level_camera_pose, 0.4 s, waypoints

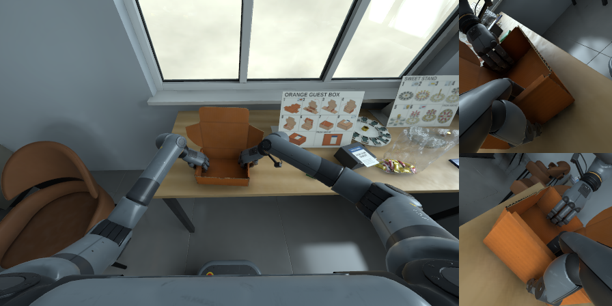R 90 634 444, 0 99 15, -100 0 -2, 4, tips 17 38 122, 25 58 124, 6 58 123, -14 57 120. L -156 640 431, -7 99 12, -100 -7 -1, 8, tips 14 -45 122, 26 -71 123, 6 -68 124, -15 -69 121. Base. Head -1 50. Camera 1440, 0 77 64, 100 0 0
R522658361500599515400500498004t500500500i500500500m500500500r500500500 L461660358493599512400493499008t500500500i500500500m500500500r500500500 B500500500 E500500

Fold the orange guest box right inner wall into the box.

R522659362500598522400500498000t500510498i500493498m500495498r500500501 L461660359498598521400499499014t503507502i500502501r500499500
